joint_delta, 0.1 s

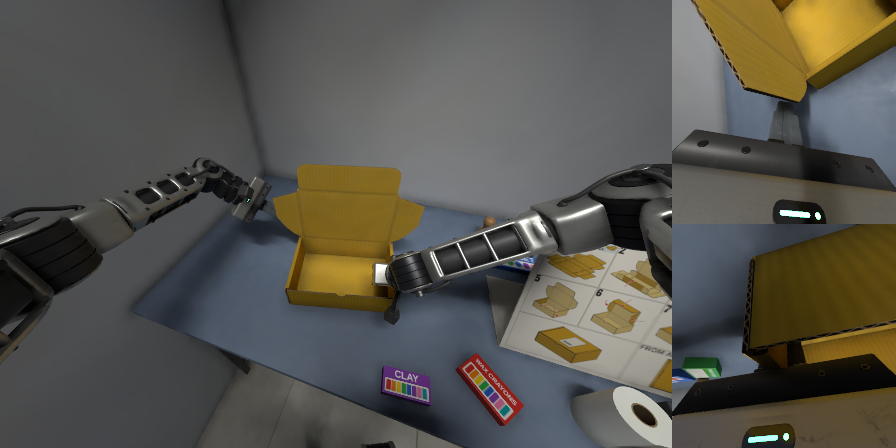R joints 82 36 -126 111 -147 62 -68, 432 -172 22, 47 -8 -88, 17 99 0, 9. L joints 69 26 -79 47 -58 64 -143, 591 107 123, 6 -73 -69, -52 56 -64, 0. Torso joints 467. Base. Head -4 45. Camera 120 -6 543, 71 -5 -70, -7 -100 0

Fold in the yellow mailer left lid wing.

R486495497491476501515498 L483487525487525528443501 B500500500
